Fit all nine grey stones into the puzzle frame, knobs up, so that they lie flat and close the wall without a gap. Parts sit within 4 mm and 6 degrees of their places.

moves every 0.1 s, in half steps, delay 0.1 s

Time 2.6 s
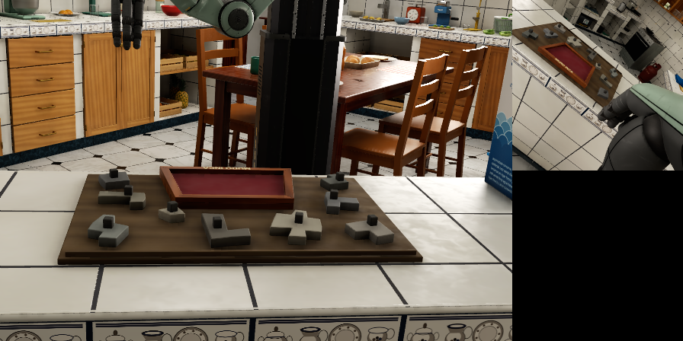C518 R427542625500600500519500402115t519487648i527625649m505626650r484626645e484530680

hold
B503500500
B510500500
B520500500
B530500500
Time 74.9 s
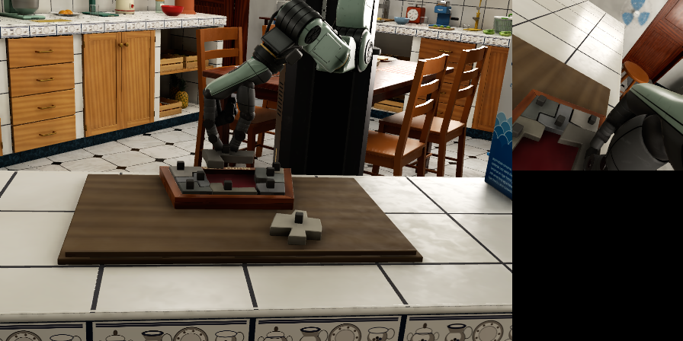C518 R489578536501600491400501500001t519542649i521571650m508554576r487551567e555539621

R499508502499500497500
R500508500
R500510500
R500510500
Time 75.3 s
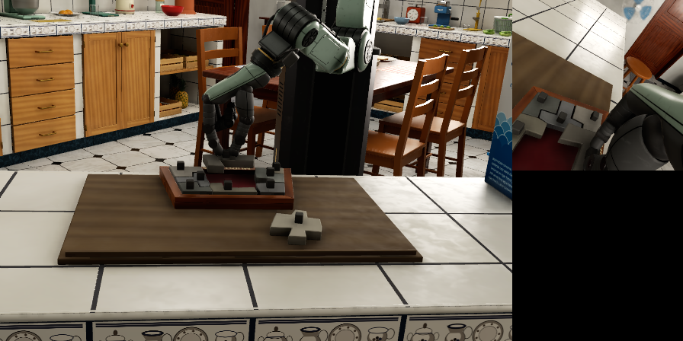C518 R489580536503600491400503501001t519542649i521571650m508554576r487551567e555539621

R500508500
R500508500t501508497i501493498r499501500
R502510501
R501510503
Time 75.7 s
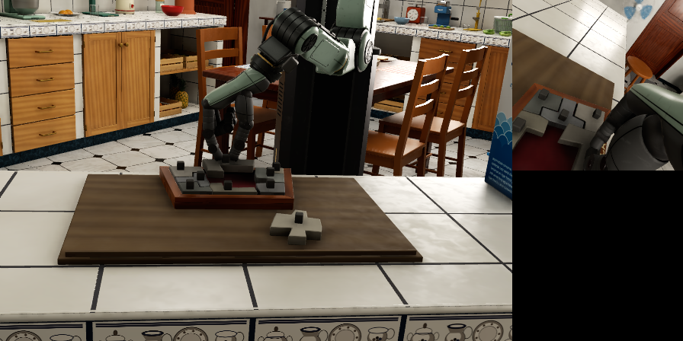C518 R489582536503600491400503501001t519542649i521571650m508554576r487551567e555540622

R499508502
R499508504
R499508504
R499508502
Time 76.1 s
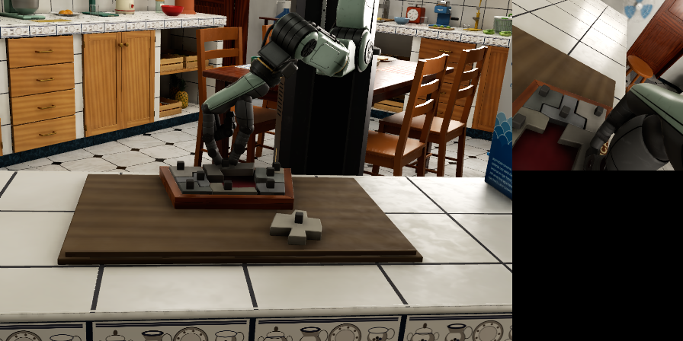C518 R489584536503600491400503501001t519542648i521571650m508554576r486552567e555540622

R500506500
hold
hold
Rt501506498i501494498
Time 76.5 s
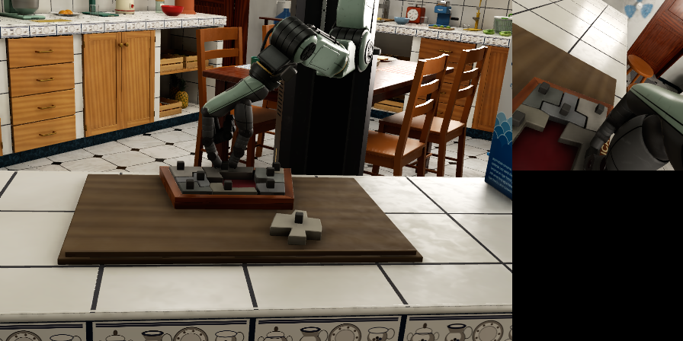C518 R488586537503600490400503501001t519542648i521571650m508554576r486552567e555540622

R500502500t501503499i501497499
Rt500500499i500501500
R500496500t499500500
R500490500t500499500
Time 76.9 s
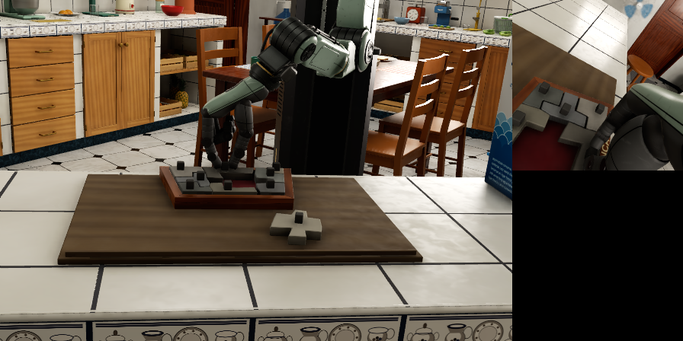C518 R488586537503600490400503501002t519541648i522571650m508554576r486552567e556540622

R502482501i499501500
R507476492500494500500t500498500i499502500
R512474479502484501500t500494500i499506500m500500502r500499502
R523478460502472501500t500493500i499506500r500498506
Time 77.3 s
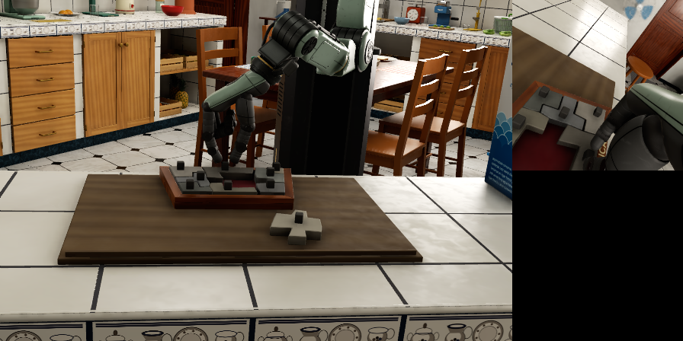C518 R489582535503600491400503497005t519539648i521573650m508554576r486552567e555540621

R535482438502458501500m500499508r501497508
R548488417503444503500m500499505r501498508
R557494404505434504500m500499509r501499506
R561496397503428503500r500500504
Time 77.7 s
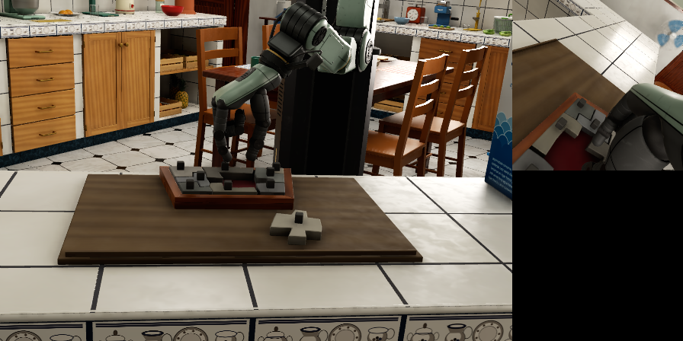C518 R498578520504600495408502462013t519533648i520579650m508552582r487548576e554538615

R564498396501426503500m500500506
R564502396501426503500
R563504399500428504500
R553506413499438504500
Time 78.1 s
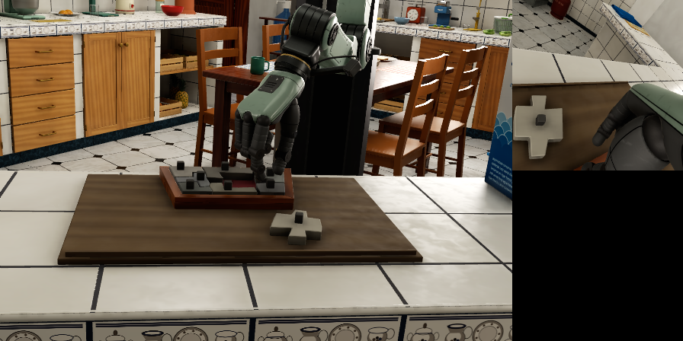C518 R510578500503600500437501422013t519533648i520579650m508552588r487548579e552536606

R543508430497452501500
R530510453497468501500
R516510474497480501500
R506506489
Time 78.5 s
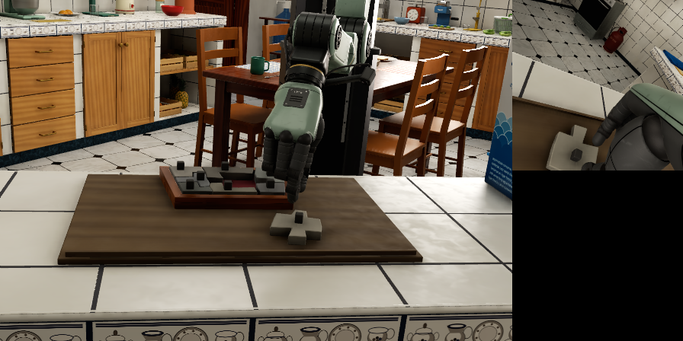C518 R520580484500600501470500405013t519533648i520579650m508552589r487548579e550532596

hold
hold
R500522500501500498500t500501500i500498500
R500540500t501504500i501495500
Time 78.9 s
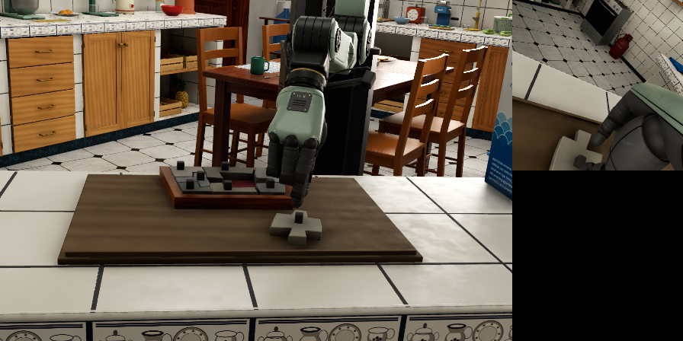C518 R521581483499600500474500403013t519533648i520579650m508552589r487548579e549532595

R500536500500500500500
R500524500t501504500i501495500
R500514500t500503500i500495500m500500501
R500506500t500503500i500495500
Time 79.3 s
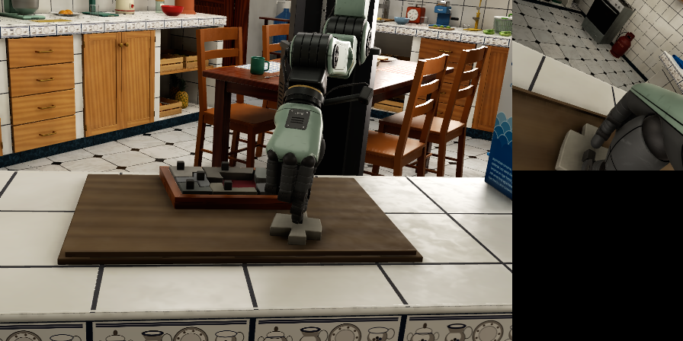C518 R521588482500600500474500403007t520537648i521574650m508552589r487548579e549532595

R500504500t500503500i501495500
Rt500501500i501495500
Rt500499500i501494500
Rt500501500i500498499
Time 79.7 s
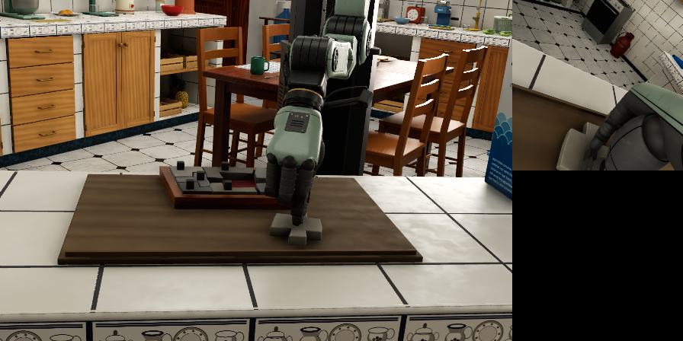C518 R521589482500600500474500403003t520539649i522570651m508552590r487548579e549532595

Rt500506499i500495498m500500499r500500499
Rt501511497i501493497m500499496r500500496
R502500501t501512497i501491497
R500494500m500500496r500500496
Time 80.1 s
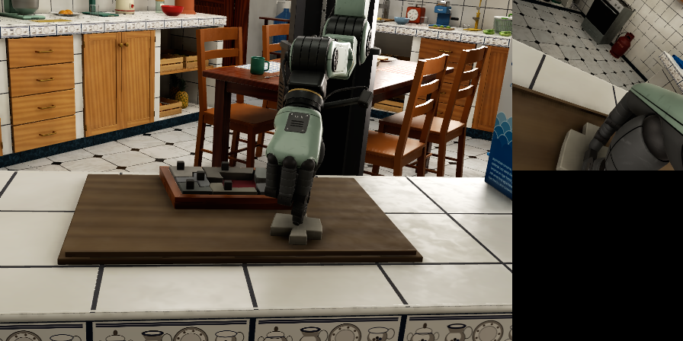C518 R521589482500600500474500403002t519539649i522568650m508552587r487549577e549532595

R500484500t501509497m500500496r500500497
R495468507500506500500t501509498m500500496r500500497
R490456516500514500500m500500496r500501497
R481450529499528502500t501508498i501492497m500500496r500501497
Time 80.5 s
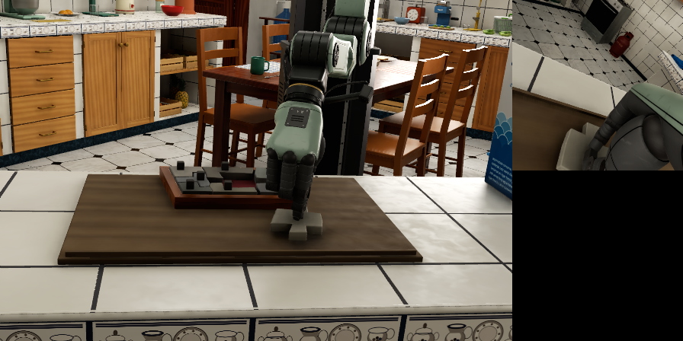C518 R520585484500600500471500404001t519540649i522568650m508552583r487549573e550533597

R471452543499542502500m500500496r500501497
R463464559502556501500i501492498m500500496r500501497
R455476571502566501500m500501497
R451488574501570503500
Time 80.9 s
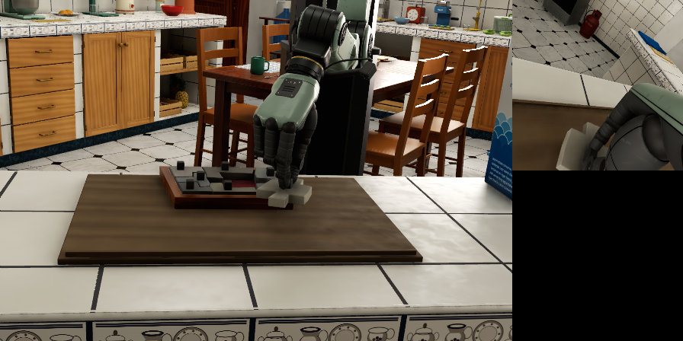C518 R514576492500600500444500417001t520540649i522568650m508552578r487550570e552535601

R451496576501572503500m500502499r500502499
R451498576503572503500
R452498572503570503500
R460502562504560501500
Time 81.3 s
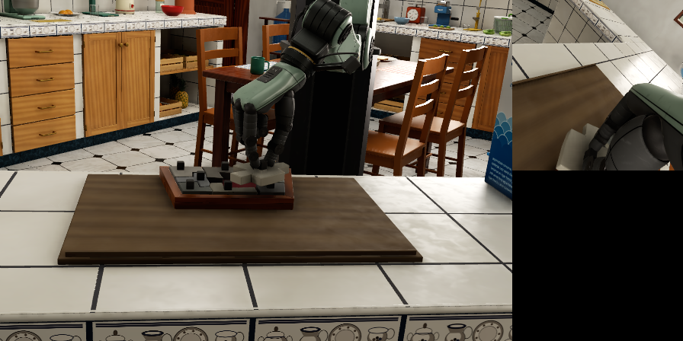C518 R502575511499600500407499464002t520540649i522568651m508554576r487552568e553537607

R469504550504548501500
R477504532504532501500
R486504520504520501500
hold
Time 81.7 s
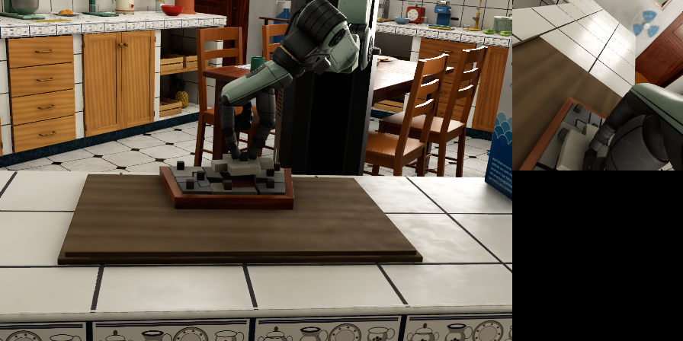C518 R496576521499600501400499494002t520540649i522568651m508554576r487552568e553536606

hold
R500498500
hold
hold
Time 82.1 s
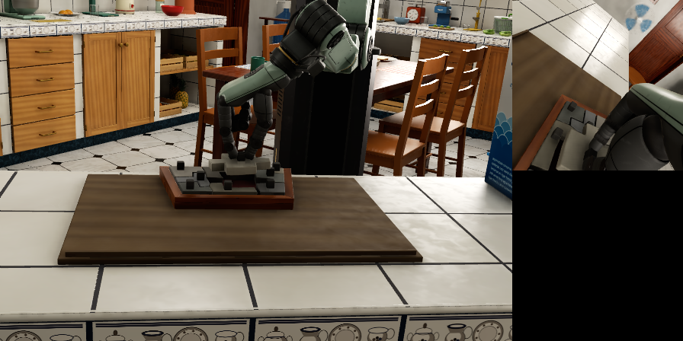C518 R495576522498600503400498498002t520540649i522568651m508554576r487552568e552536606

R502502501499502502500
R502508501499502504500
R502510501498502506500
R502510501
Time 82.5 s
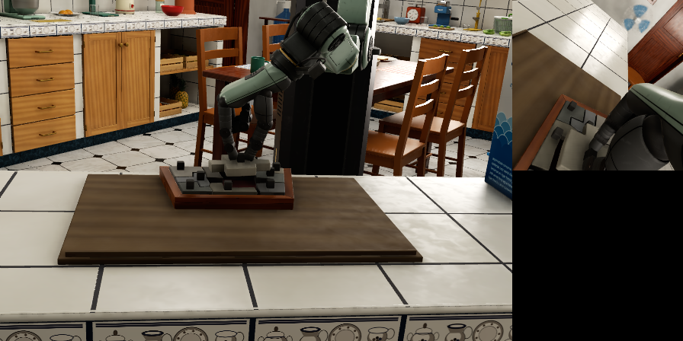C518 R495578522496600502400496499002t520540649i522568651m508554576r487552568e553536607

R502510501
R500508500
R500508500
R500508500
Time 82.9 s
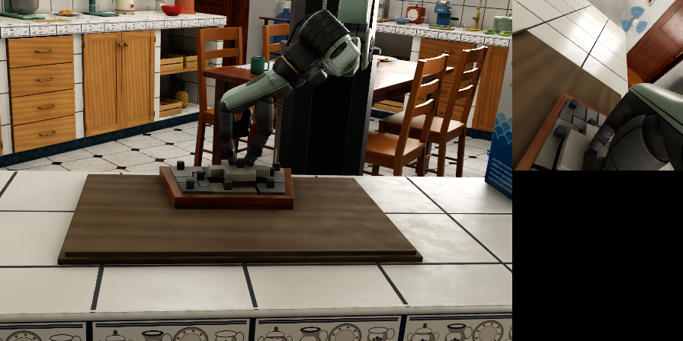C518 R496580522495600502400495499002t520540649i522568651m508554576r487552568e553537607

R499508502
R499508502
R502510501
R502508501
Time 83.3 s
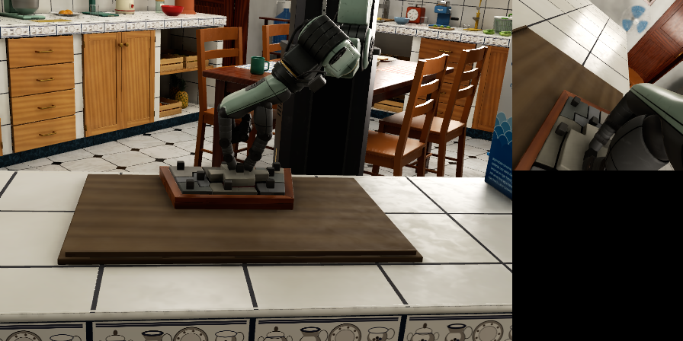C518 R495582522495600502400495499002t520540649i522568651m508554576r487552568e553537607

R500508500
R500508500
R502508501
R501506503
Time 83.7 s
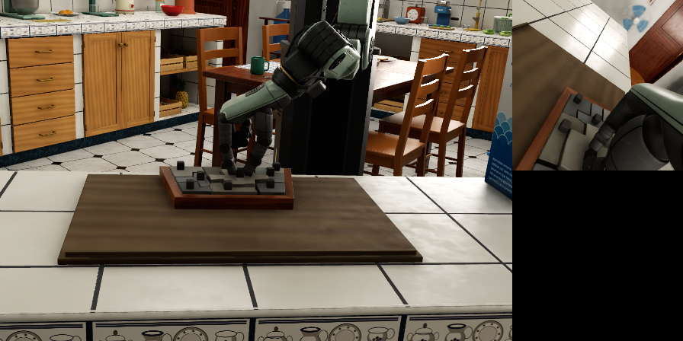C518 R496584522495600502400495499002t520540649i522568651m508554576r487552568e553537608

R499504502
R500502500
hold
hold
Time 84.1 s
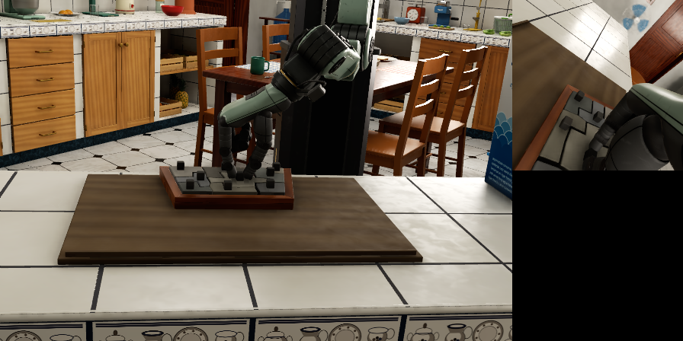C518 R496586522495600502400495499002t520540649i522568651m508554576r487552568e553537608

R500500500t500507498i501493497
R500502500t500503499i500497499
Rt500499500i500501500
R500498500
R500490500t500499500i500501500
R500480500t500499500
R501466503t500498500i499502500
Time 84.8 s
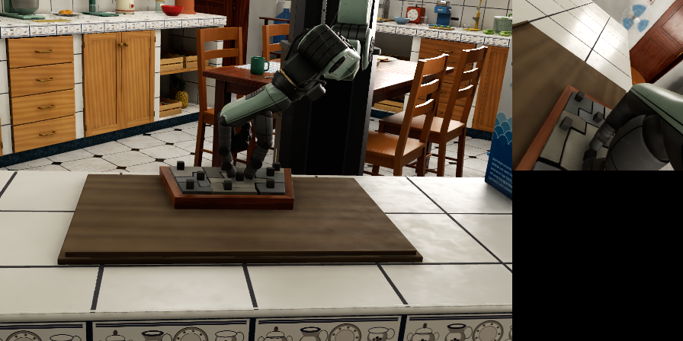C518 R496585522495600502400495499005t519538649i521570651m508554576r487552568e553537608

R504450508t500494500i499507500m500500502r500499502
R506434513t500491500i499511499m500498505r500497507
R508420518t500490500i498512499m500498509r500497508
R513414524t500489500i499512499m499500506r500498508
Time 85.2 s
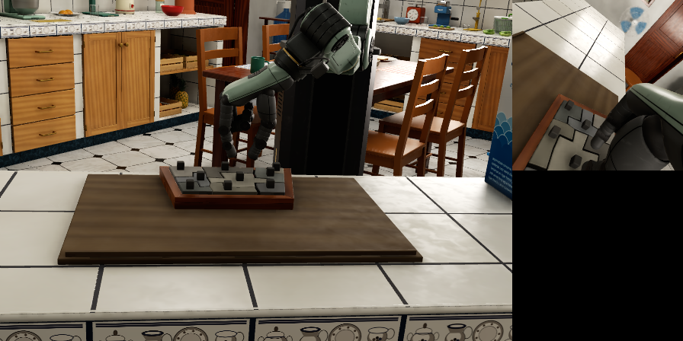C518 R497572524495600501400495499015t519532649i521578650m509553580r487550572e554537608

R514416531t500489500i499511500m499501505r500499505
R512432530t500488500i499511500m500500503r500500503
R511452523i500509500m500500503r500500502
R506476513m500500503
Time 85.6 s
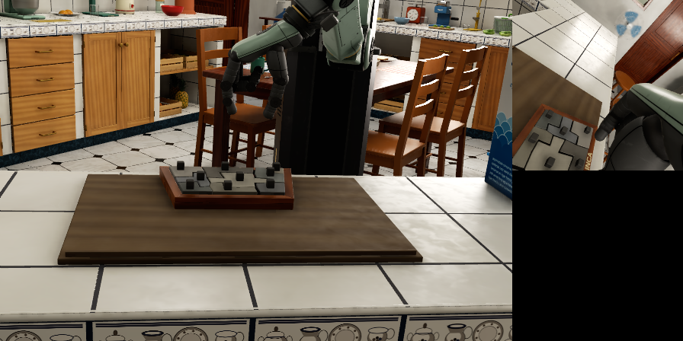C518 R499555530495600501400495499035t519518649i519592650m508553586r487549579e554537609

Rt500499500m500500503
Rt501501500
hold
Rt500501500
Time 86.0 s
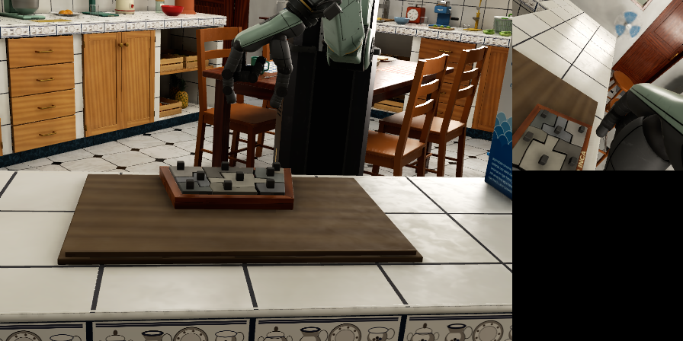C518 R500553531495600502400495499039t519516649i520596650m508553589r487549579e554537608

hold
hold
hold
hold
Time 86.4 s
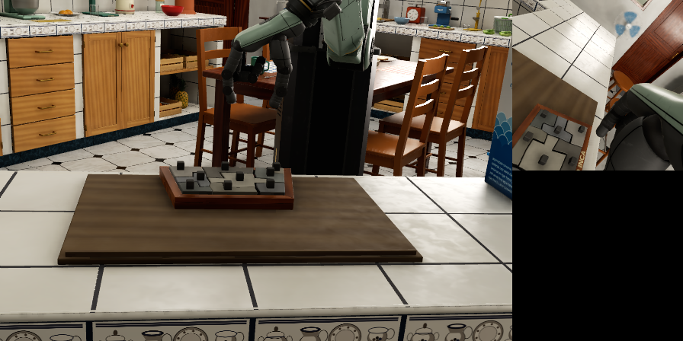C518 R500553531495600502400495499039t519516649i520596650m508553590r487549579e554537608

hold
hold
hold
hold
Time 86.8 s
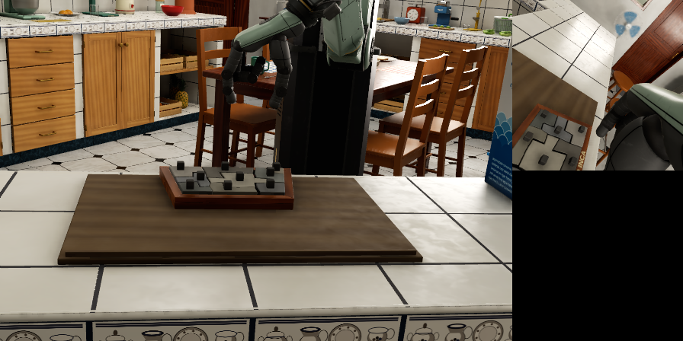C518 R500553531495600502400495499039t519517649i520596650m508553590r487549579e554537608

done
